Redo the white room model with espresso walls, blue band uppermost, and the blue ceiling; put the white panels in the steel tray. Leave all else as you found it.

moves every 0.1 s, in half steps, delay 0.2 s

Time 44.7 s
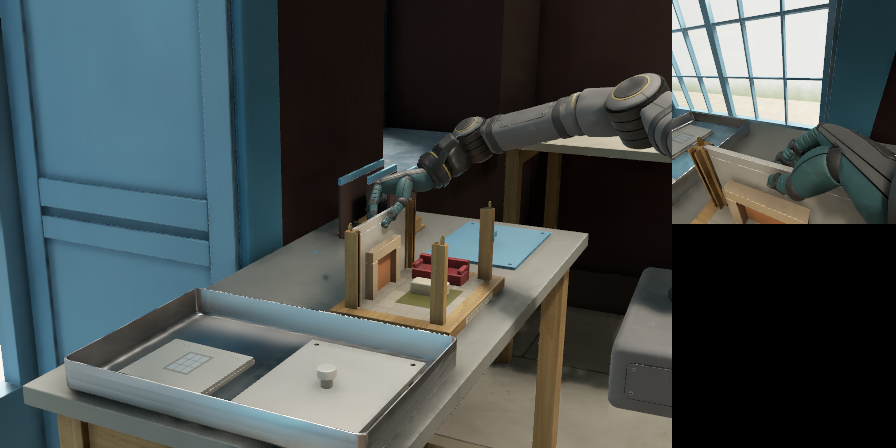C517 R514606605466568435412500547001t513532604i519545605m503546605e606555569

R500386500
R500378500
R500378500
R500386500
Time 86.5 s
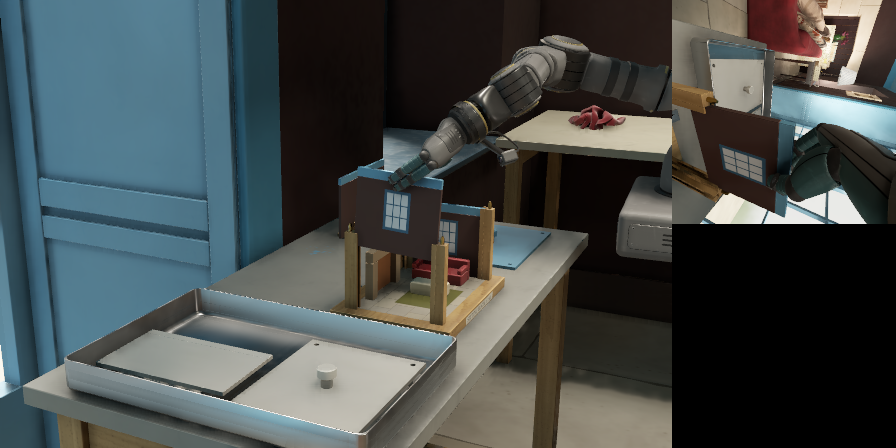C517 R519581570429563531459499409002t513531604i517546605m504545606e595547651

R496514503498500495500
R493532506495500491500
R493554506495502491500
R497568505e493536501
R500578504e493542501
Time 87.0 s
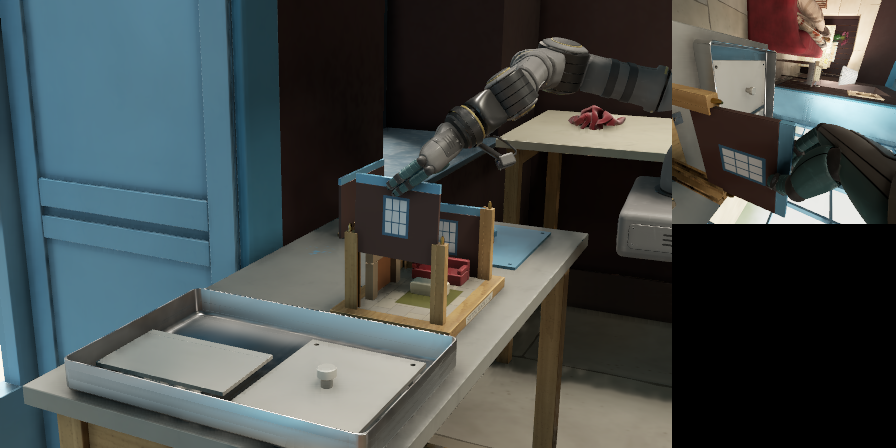C517 R518584570431565530459499409002t513531604i517546605m504545606e595548651

R501582503
R501574503
R502564501
R502550501
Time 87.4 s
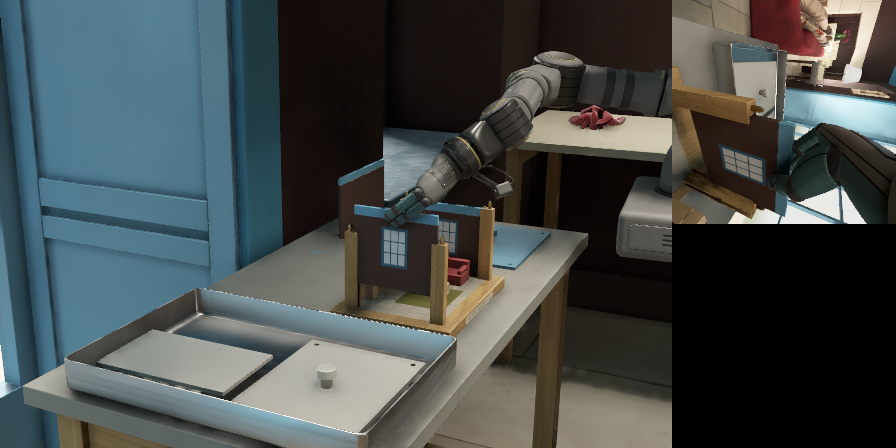C517 R518595570432567530458499409002t513531604i517545605m504545606e594554651

R502538501t501508497i500495498m500497498
R501524503t500503499i500498499m500499499
R501512503t500499500i500501500m500501500
Rt500499500i500501500m500501500
